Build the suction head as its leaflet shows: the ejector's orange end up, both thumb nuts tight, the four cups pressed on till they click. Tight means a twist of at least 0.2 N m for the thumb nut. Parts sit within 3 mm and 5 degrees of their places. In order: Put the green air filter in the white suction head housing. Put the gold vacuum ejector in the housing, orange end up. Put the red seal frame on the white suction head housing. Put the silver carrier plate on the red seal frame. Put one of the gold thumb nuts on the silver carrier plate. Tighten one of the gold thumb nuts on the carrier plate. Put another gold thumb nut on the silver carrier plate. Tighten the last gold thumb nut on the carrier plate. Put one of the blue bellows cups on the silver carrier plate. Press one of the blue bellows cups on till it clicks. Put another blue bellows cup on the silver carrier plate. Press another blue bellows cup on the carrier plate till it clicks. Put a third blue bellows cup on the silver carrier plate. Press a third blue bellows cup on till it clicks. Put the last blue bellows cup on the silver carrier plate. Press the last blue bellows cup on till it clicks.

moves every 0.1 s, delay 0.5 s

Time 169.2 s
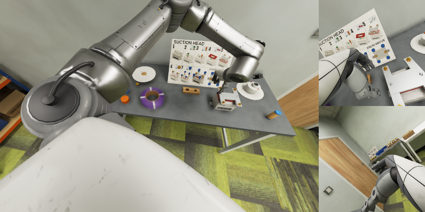C557 R642571220535517592594493466104t509490633i525612635m507613635r489613631e616491155 L583613359514599501502501400061t512488634i526410635m507410636r489457571e504523357 E538557

L445498516501490496500
L446498515501490497500
L446499515501489497500
L446499516501489497500e455496498
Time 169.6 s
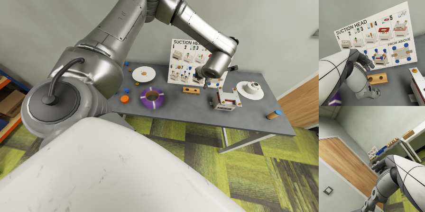C557 R642571220535517592594493466104t509490633i525612635m507613635r489613631e616491155 L561611366523597505517501401061t512488634i526410635m507410636r489457571e483519364 E538557

L446500516501490497500e455496495
L446500515501490498500
L446500515501490499500
L447500516501490499500
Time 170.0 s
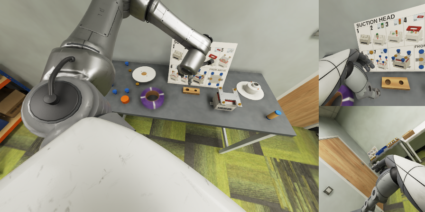C557 R642571220535517592594493466104t509490633i525612635m507613635r489613631e616491155 L536610374530595510533500406061t512488634i526410635m507410636r489457571e457518367 E538557

L448501515501490499500
L448502515501489500500
L447502515500489500500e463499483
L447502515500490500500e464498481
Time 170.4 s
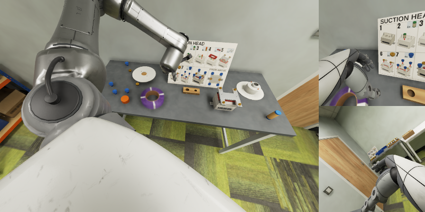C557 R642571220535517592594493466104t509490633i525612635m507613635r489613631e616491155 L513610381532593516547499412061t512488634i526410635m507410636r489457571e436517364 E538557

L448502515500490501500
L448504515500490501500
L448505515500490501500
L448506515499490501500
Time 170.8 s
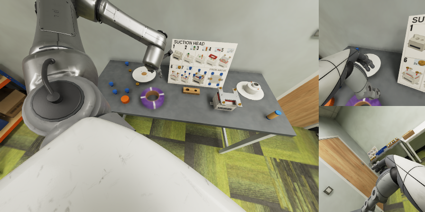C557 R642571220535517592594493466104t509490633i525612635m507613635r489613631e617491155 L493611388531593521558500419061t512488634i526410635m507410636r489457571e422517359 E538557

L449507515499490501500
L452509514499490502500
L459510512499491501500
L469511509500494501500
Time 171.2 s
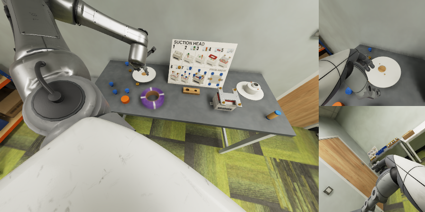C557 R642571220535517592594493466104t509490633i525612635m507613635r489613631e617491155 L471613395527593525570499428061t512488634i526410635m507410636r489457571e406517351 E538557

L480512505500496501500
L490509502
hold
hold
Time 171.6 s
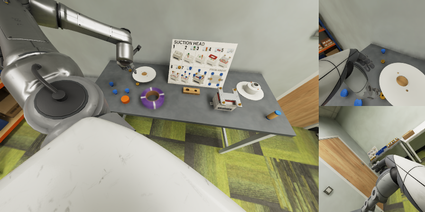C557 R642571221535517592594493466104t509490633i525612635m507613635r489613631e617491155 L449616402521594527580499440061t512488634i526410635m507410636r489457571e396518343 E538557

hold
hold
hold
L501499499
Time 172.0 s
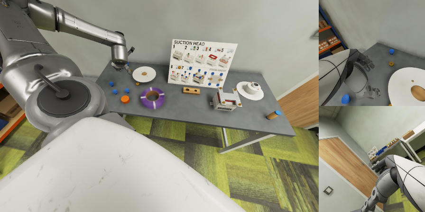C557 R642571221535517592594493466104t509490633i525612635m507613635r489613631e617491155 L439621405519594528583499445061t512488634i526410635m507410636r489457571e395520342 E538557

hold
hold
hold
B503499500
B512494500
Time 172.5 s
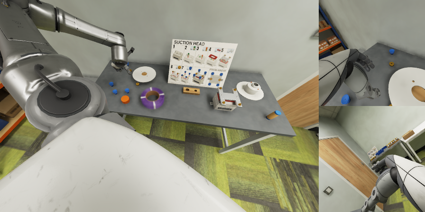C557 R642571221535517592594493466104t509490633i525612635m507613635r489613631e617491155 L439622405519594528583500445061t512488634i526410635m507410636r489457571e395520342 E538557

B525488500
B537483500
B546478500
B551475500
B553475500
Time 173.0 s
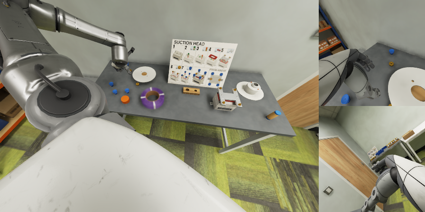C557 R642571221535517592594493466104t509490633i525612635m507613635r489613631e619491156 L440621405519594528583500445061t512488634i526410635m507410636r489457571e397520343 E538557

L499499498 B552476500
B547478500
B539481500
B528487500
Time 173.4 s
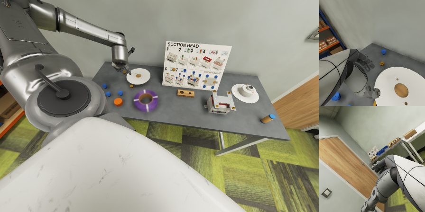C557 R643571221535517592594493466104t509490633i525612635m507613635r489613631e618491155 L440621405519594528583500445061t512488634i526410635m507410636r489457571e396520343 E538557

B514493500
hold
hold
hold
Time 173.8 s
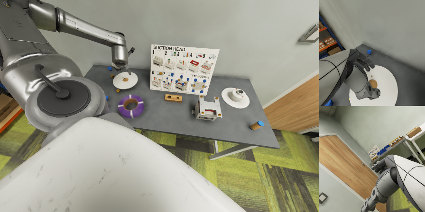C557 R642571220535517592594493466104t509490633i525612635m507613635r489613631e618491155 L439622405518594528583500445061t512488634i526410635m507410636r489457571e396520343 E538557

hold
hold
hold
hold
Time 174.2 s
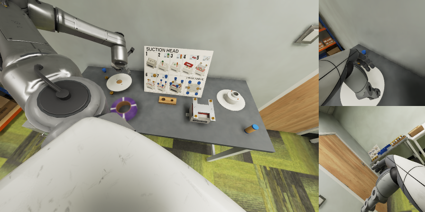C557 R641571220535517592594494466104t509490633i525612635m507613635r489613631e615491154 L438621404518594528583500445061t512488634i526410635m507410636r489457571e393519341 E538557

hold
hold
L498499500i499501500m500501500
L491500502499498501500t501496500i499504500m500504500
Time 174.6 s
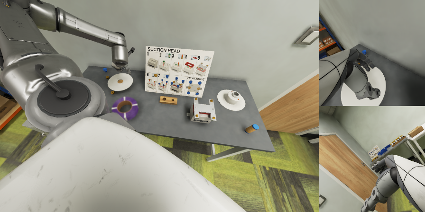C557 R642571221535517592594493466104t509490633i525612635m507613635r489613631e617491155 L440622405519594528583500445061t512488634i526410635m507410636r489457571e395520343 E538557

L481502505498496501500t501495500i500507500m500507500
L469503508497494502500t501495500i500505500m500505500
L460504511496492502500t501496500i500505500m500505500
L455505512495491503500t501496500i500505500m500504500
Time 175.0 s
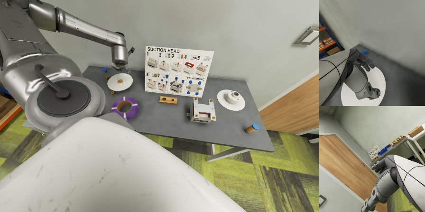C557 R642571221535517592594493466104t509490633i525612635m507613635r489613631e617491155 L439622405519594528583500445061t512488634i526410635m507410636r489457571e395520342 E538557

L455506513494490503500i500504500m500504500
L455507514492490504500t501496500
L456508514491490504500t500496500i500502500m500503499
L456510513491490504500t500500501i501500500m501500500
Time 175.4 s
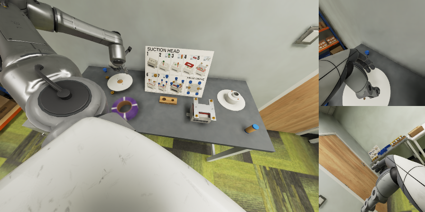C557 R642571221535517592594493466104t509490633i525612635m507613635r489613631e617491155 L429623408515596526587500451050t513483634i526417635m506417636r489457571e392520340 E538557

L458512512490491504500t500500501i500499500
L466514511491492503500i500499500m500499500e517511518
L475516508493494502500t500499500
L487515504496496501500
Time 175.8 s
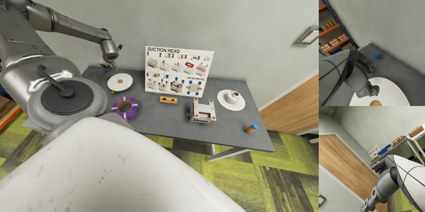C557 R642571221535517592594493466104t509490633i525612635m507613635r489613631e617491155 L410626414507598517593500464042t514479634i526421635m506421636r489457571e394522342 E538557

L495513500498498501500t500500499
L499506499
hold
hold
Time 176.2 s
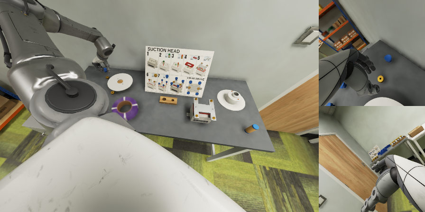C557 R642571221535517592594493466104t509490633i525612635m507613635r489613631e617491155 L393633419501600503597499477041t514478635i526421635m507421635r489457571e400527349 E538557

hold
L501506499
L502514499
L501518499
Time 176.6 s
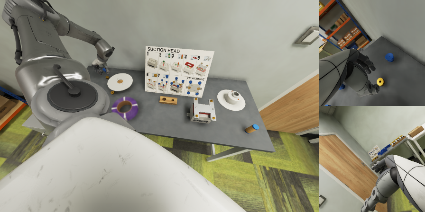C557 R642571220535517592594493466104t509490633i525612635m507613635r489613631e617491155 L391638419500600500598500479041t514478634i526421635m507421635r489457571e402529351 E538557

L501519499
L500515498
L500510499
L500504499
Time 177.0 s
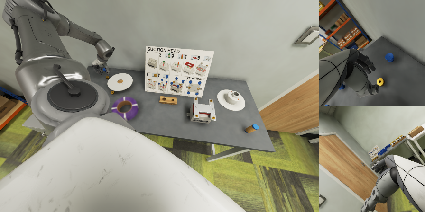C557 R642571221535517592594493466104t509490633i525612635m507613635r489613631e617491155 L391640420500600500598500479041t514478634i526421635m507421635r489457571e403531352 E538557

hold
L500499499
hold
Lt500499500i500502500m500501500
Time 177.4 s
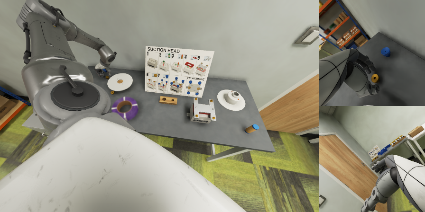C557 R642571220535517592594493466104t509490633i525612635m507613635r489613631e617491155 L391647419500600500598500479041t514478634i526421635m507421635r489457571e405535354 E538557

Lt501496500i500505500m500505500
Li500505500
Lt501496500i500505500m500505500
Lt500497500i500505500m500505500
Lt500497500i500505500
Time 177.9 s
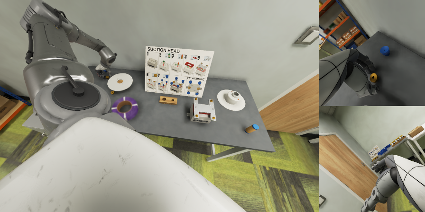C557 R642571220535517592594493466104t509490633i525612635m507613635r489613631e617491155 L391648420500600500598500479041t514478634i526421635m507421635r489457571e406536354 E538557

Lt500497500i500505500m500505500
Lt501497500i500505500m500505500
Lt501496500i500505500
Li500505500m500505500
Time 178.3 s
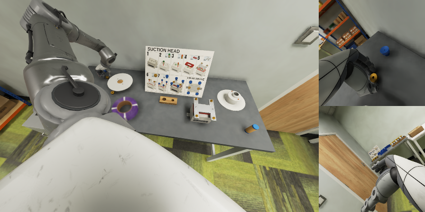C557 R642571220535517592594493466104t509490633i525612635m507613635r489613631e617491155 L391648420500600500598500479030t515474634i526427635m507427635r489457571e406536354 E538557

Lt500501500i500501500m500502500
Lt500496499i499503499m500502499
Lt501489497i499505498m500503498r500500497
Lt501487497m500504498
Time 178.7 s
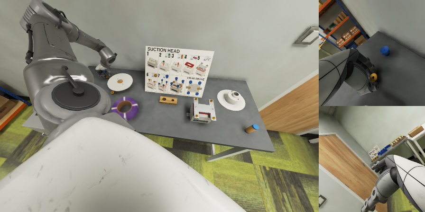C557 R642571220535517592594493466104t509490633i525612635m507613635r489613631e617491155 L391648420500600500598500479022t515471634i526433636m507432635r489457571e406536354 E538557

L500498498t501488497i499505498r500500497
L500495498t501488497i499506498m500506498r500500497
L500491499t501488497i499507498r500500497
L500487499t501488497r500500497
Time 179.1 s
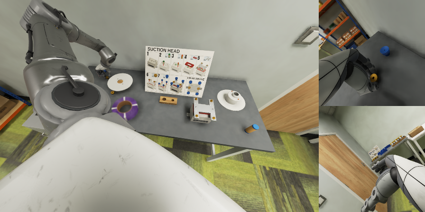C557 R642571220535517592594493466104t509490633i525612635m507613635r489613631e617491155 L391648420500600500598500479020t515471634i526435636m507434635r489457571e406536354 E538557

L500485499t501488497r500499497
L500486499t501488497r500499497
L500489499t501488497r500499497
L500494499t501488497
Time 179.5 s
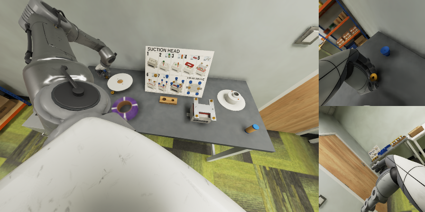C557 R642571220535517592594493466104t509490633i525612635m507613635r489613631e617491155 L391647419500600500598500479018t515469634i526435635m507434635r489457567e405535354 E538557

Lt501488497r500499498
Lt501488497
Lt501488497r500498499
L501496498t501488497
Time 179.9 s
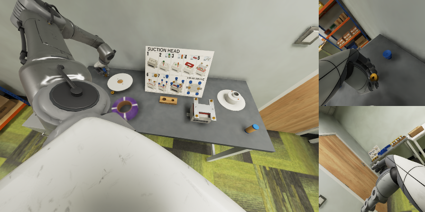C557 R642571220535517592594493466104t509490633i525612635m507613635r489613631e617491155 L391642420500600500598500479018t515469634i526435635m507435635r489456563e403532352 E538557

L505488495500497501500t501488497
L511479492500493501500t501488497
L524474487500488500500t501487497
L534474481500483500500t501486497i498507498
L540478478500481500500t501486497
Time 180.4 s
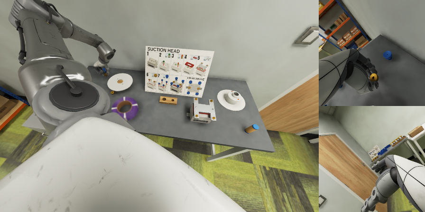C557 R642571220535517592594493466104t509490633i525612635m507613635r489613631e617491155 L391641420500600500598500479018t515469634i526435635m507435635r489454561e403531352 E538557

L542483476500481500500t501487496m499506497e511493506
L543486476499481500500t501487496
L544487476499481499500t501487496
L544488475499481499500t501487497
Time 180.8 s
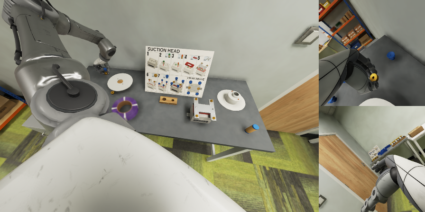C557 R642571220535517592594493466104t509490633i525612635m507613635r489613631e617491155 L397634416500600500599500489018t515469634i526435635m507435635r489453560e402528350 E538557

L544489474499481500500t501487496
L544490475499480500500t501487496
L545492475499480499500t501487496
L544492475499481499500t501487496i498508497e519500511
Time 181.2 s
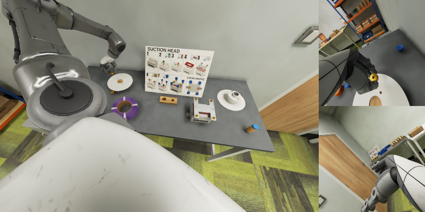C557 R642571220535517592594493466104t509490633i525612635m507613635r489613631e617491155 L416626406499600501598500521017t516468634i526435636m506435635r489453560e406524352 E538557

L544493474498481499500t500487497
L544493475499481499500t500487497
L544494475499481499500t500487496
L545494475499481499500t500487496m500505498
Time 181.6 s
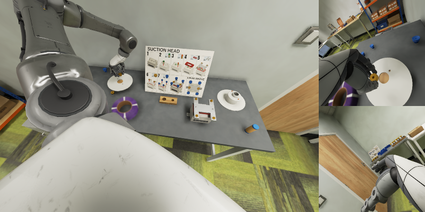C557 R642571220535517592594493466104t509490633i525612635m507613635r489613631e617491155 L435621395499600501588500548017t516468634i526435636m506435635r489453560e411524356 E538557

L544494474499480499500t500487496
L545494474499480499500t500487497e517503508
L544495475499481499500t500487497e519501508
L545496475500481499500t500487497
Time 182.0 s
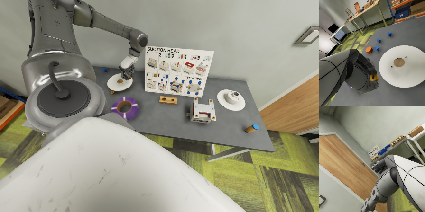C557 R642571220535517592594493466104t509490633i525612635m507613635r489613631e617491155 L451619386499600501574500567017t515468634i525435635m506435634r489453560e417524359 E538557

L544496474500481499500t500487496
L544496474499481499500t500487496
L544497475499480498500t500487496
L544497475500480498500t500487497m501505499
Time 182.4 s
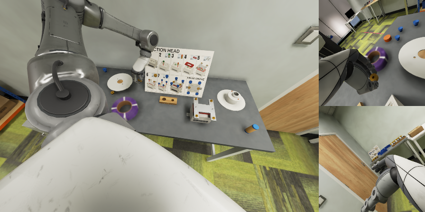C557 R642571220535517592594493466104t509490633i525612635m507613635r489613631e617491155 L473617374499600500549500587017t515468634i525435635m506435634r489453560e425526363 E538557

L544497474500481499500t499487497e517501505
L544497474499481499500t499487496e520501505
L544498475499480498500t499486496
L544498475500480498500t499486496
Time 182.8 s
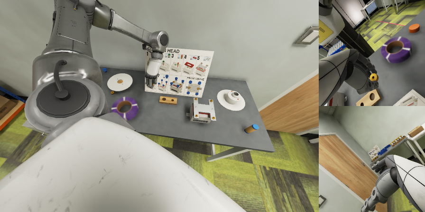C557 R642571220535517592594493466104t509490633i525612635m507613635r489613631e617491155 L492615364499600501523500597017t515468634i525435635m506435634r489453560e432527365 E538557

L544499475500481498500t499487496
L544499475500481498500t499487496
L544500474500481499500t499487496
L544501474500481499500t499487496
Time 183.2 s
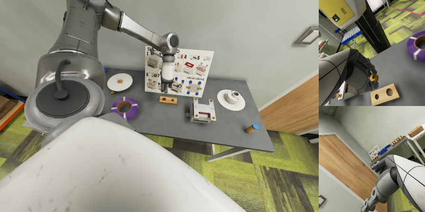C557 R642571220535517592594493466104t509490633i525612635m507613635r489613631e616491155 L511614353498600500494500600017t515468634i526435635m507435635r489453560e440528367 E538557

L543502475500481498500t499487497i499508498e529499502
L539504477500483498500t499487497e531497500
L533506480500486498500t499487496m499506497e530500499
L521510487500491498500t499487496e520507500
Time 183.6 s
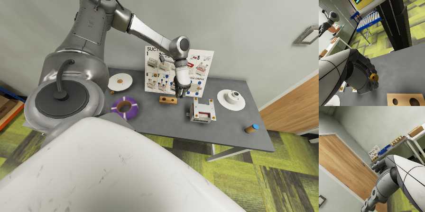C557 R642571220535517592594493466104t509490633i525612635m507613635r489613631e616491155 L530614343499600501466499594017t515468634i526435635m507435635r489453560e450528369 E538557

L509511495500495498500t499487496
L501509499500497499500t499487496m500505498
Lt499487496
L499500499t499487496
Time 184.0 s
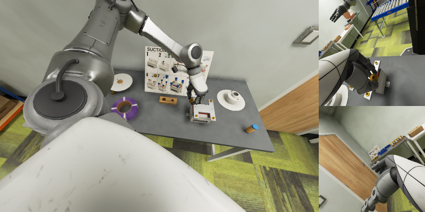C557 R642571220535517592594493466104t509490633i525612635m507613635r489613631e616491155 L545616334499600501446499584017t515468634i526435636m507435635r489453560e460528369 E538557

Lt499487496
Lt499487497
Lt499487497
Lt499487497
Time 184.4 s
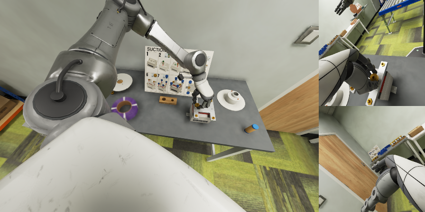C557 R642571220535517592594493466104t509490633i525612635m507613635r489613631e616491155 L551621331499600500438499578017t516468634i526435636m506435635r489453560e465530369 E538557

Lt499487496
L498499500t499487496
L497499501t499487496
Lt499487496i498508497
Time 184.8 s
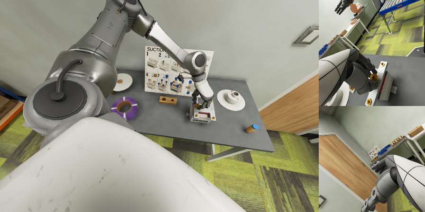C557 R642571220535517592594493466104t509490633i525612635m507613635r489613631e616491155 L552621330500600501438499578017t515468634i526435636m506435635r489453560e465530370 E538557

Lt499487496
Lt499487496
Lt499487496
L499500500t499487496
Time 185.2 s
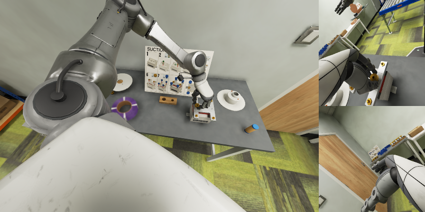C557 R642571220535517592594493466104t509490633i525612635m507613635r489613631e616491155 L551621330500600501438499578017t515468634i526435636m506435635r489453560e465530369 E538557

L499500501499500500500t498487496
L499501501t498487497
L499503501499500500500t498487497
L499504500t498487496
L499503499t498486496
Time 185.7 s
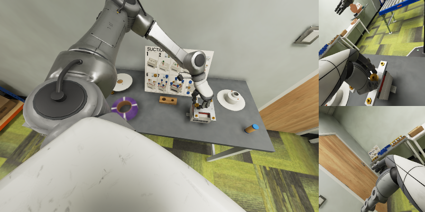C557 R642571220535517592594493466104t509490633i525612635m507613635r489613631e616491155 L551621331500600501438499578017t515468634i526435635m506435635r489453560e465530370 E538557

Lt498487496
Lt498487496
Lt498487496
L498499500500501500500t498487496
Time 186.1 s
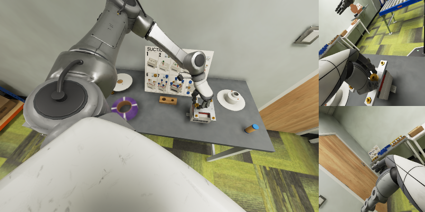C557 R642571220535517592594493466104t509490633i525612635m507613635r489613631e616491155 L551622331500600499438500578017t515469634i526435635m506435635r489453560e465532370 E538557

L498499500500513500500t498487496
L498500500500529500500t498488497m500504498
L498500500500542500500t497491498i499506498m500503499
L498500500500550500500t498490498i499507498m500504499
L499499500500554500500t498488497m500505498
L498499500500555500500t498487496i498508497
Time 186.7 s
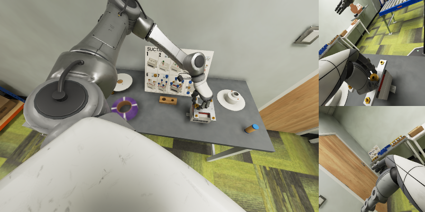C557 R642571220535517592594493466104t509490633i525612635m507613635r489613631e616491155 L551623331500600499440500580017t516468634i526435635m506435635r489453560e466533370 E538557

L498500500501555500500t498488496e550498484
L498500500501555500500t498488496
L498499500501555500500t497488497
L499499501501555500500t497488497e541488479
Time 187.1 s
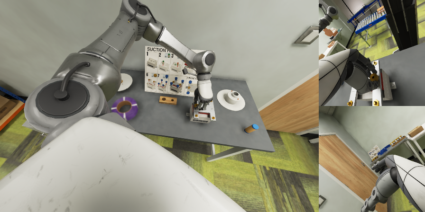C557 R642571220535517592594493466104t509490633i525612635m507613635r489613631e616491155 L551623331500600499501501600017t516468634i526435636m506435635r489453560e481538368 E538557

L499499501502555500500t497487497
L499499501502555500500t497488497
L499500501501555500500t497488497
L499499501501555499500t497488497
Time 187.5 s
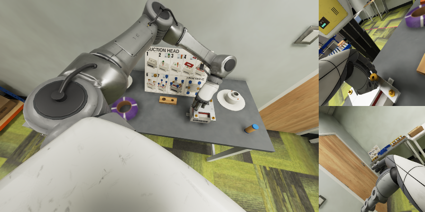C557 R642571220535517592594493466104t509490633i525612635m507613635r489613631e616491155 L551623331500600498574501567017t516468634i526435635m506435635r489453560e500537361 E538557

L499499501501555499500t497487496e511477488
L499499501501555499500t497488496
L500499501501554499500t497487496
L500499501500554499500t497487496
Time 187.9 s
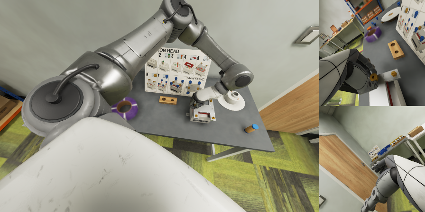C557 R642571220535517592594493466104t509490633i525612635m507613635r489613631e616491155 L551623331499600498600500491017t516468634i526435635m506435635r489453560e511530354 E538557

L500499501500554499500t497487496e489477500
L500499500500554499500t497487496i499507498
L500499500500554499500t497486496
L500499500500554499500t497486496e471481509
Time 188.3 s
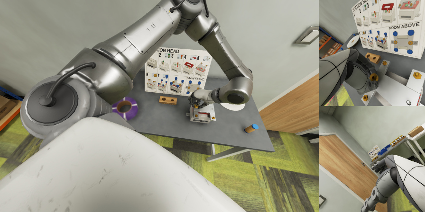C557 R642571221535517592594493466104t509490633i525612635m507613635r489613631e616491155 L551623332499600499569500428017t515468634i526435635m506435635r489453560e513523351 E538557

L500499499500555499500t497486496
L500499499499555499500t497486496e464482510
L499499499499554499500t497486496
L498499499499554499500t497486496e462494511
